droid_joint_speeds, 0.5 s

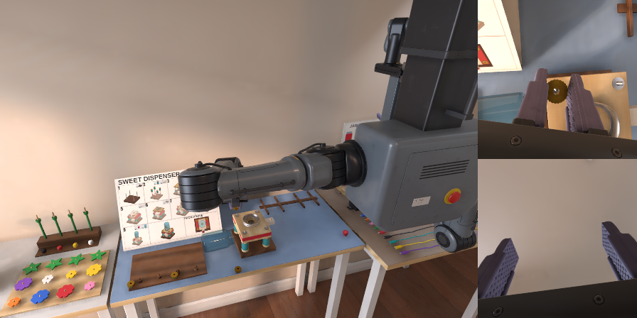R joints -10 6 1 138 -2 -20 -23, 513 -245 413, 95 6 30, 10 87 -49, 94. L joints 71 103 -92 132 -42 -16 -81, 373 430 163, 49 -9 -87, -19 -98 0, 24. Torso joints 446. Base. Camera -555 608 845, 88 -19 -44, -22 -98 -2

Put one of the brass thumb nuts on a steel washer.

[0.00, 0.00, 0.00, 0.00, 0.00, 0.00, 0.00, 0.00, -0.03, -0.03, -0.03, -0.02, 0.05, -0.01, -0.05, 0.85, 0.000, 0.000, 0.000, 0.000]
